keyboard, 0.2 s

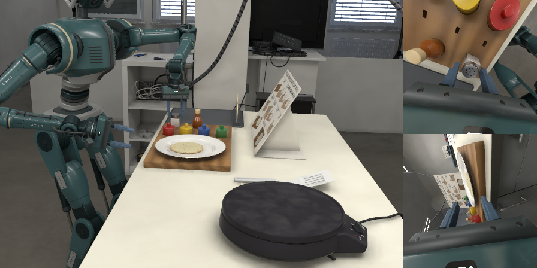R -246 511 1529, 96 24 13, -23 97 -3, 50. L -97 507 1856, 0 100 0, -99 0 -12, 47. Base. Camera 1432, 1 30 95, 100 -3 0

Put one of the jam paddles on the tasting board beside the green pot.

L> r1
